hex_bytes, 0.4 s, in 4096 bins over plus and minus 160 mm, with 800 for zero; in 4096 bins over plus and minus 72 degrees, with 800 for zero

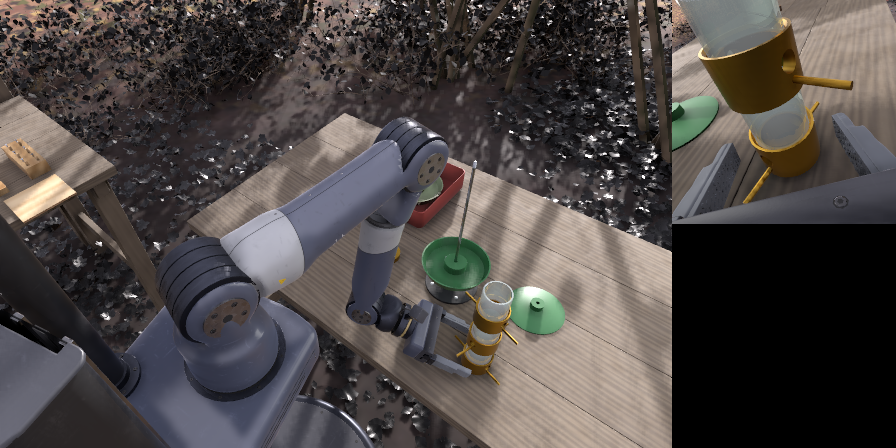R 213 846 458, 89 34 -31, -33 0 -95, 85. Base. Camera 881, -4 71 70, 100 6 0

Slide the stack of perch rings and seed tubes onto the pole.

8278059048008008003AF800800800
